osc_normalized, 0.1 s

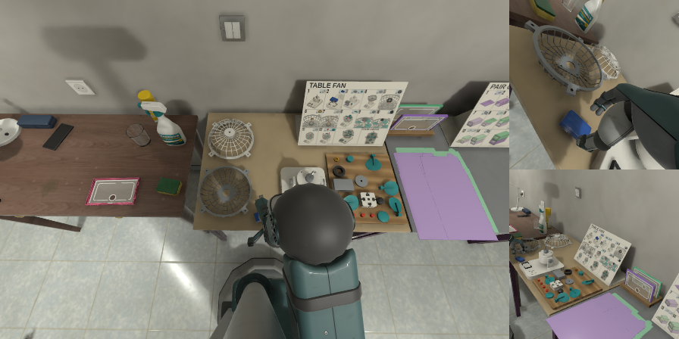R -25 426 59, 9 3 -100, -29 96 0, 54, tips 15 12 124, 21 81 125, 4 81 125. Base. Head 90 65. Camera -60 234 884, 0 42 -91, 100 0 0

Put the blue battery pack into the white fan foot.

[0.000, -0.005, -0.026, 0.000, 0.000, 0.000, -0.11, 0.000, 0.000, 0.000, 0.000, 0.000, 0.000, 0.000, 0.000, 0.000, 0.000, 0.000, 0.000, 0.000, 0.000]
